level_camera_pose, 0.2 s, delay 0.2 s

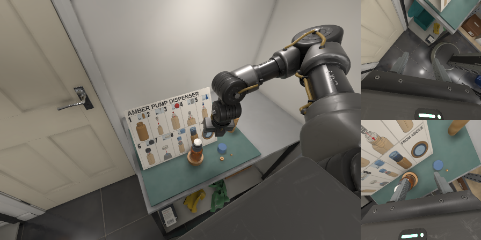R 144 547 430, -1 96 29, 100 -1 7, 65. L -481 419 120, 28 89 37, 79 0 -61, 62. Base. Head -29 47. Camera 735, 0 73 68, 100 0 0
R536637357499596529600499507065 L380605280528589537579500439062 B500500500 E500500

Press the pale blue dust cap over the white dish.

R550653361509592538598499480070 L379605280
